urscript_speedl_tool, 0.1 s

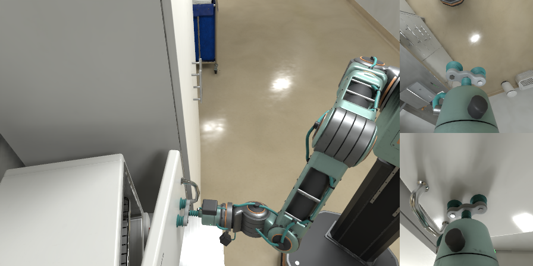R -79 639 359, -99 0 12, -12 -1 -99, 0. L 537 380 -114, 0 100 0, 71 0 -71, 40. Camera 844, -3 71 71, 100 4 0

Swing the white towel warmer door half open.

speedl(in_tool([-0.006, -0.001, -0.078, 0.25, 0.00, 0.00]), a=5) # right
rq_move(255) # right
speedl(in_tool([0.001, 0.013, -0.001, 0.02, 0.00, 0.00]), a=5) # left
rq_move(0) # left
